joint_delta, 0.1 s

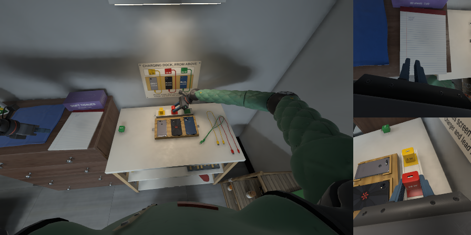R joints 65 35 -95 77 -52 40 -79, 840 -60 870, 1 77 -64, 100 -1 0, 38. L joints 40 101 -65 120 -100 36 10, 568 620 1067, 46 -13 -88, -26 -96 1, 13. Torso joints 857. Base. Head -6 50. Camera 139 -4 1611, 63 -7 -77, -10 -99 0

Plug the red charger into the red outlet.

R498498501495501501497490 B500500500
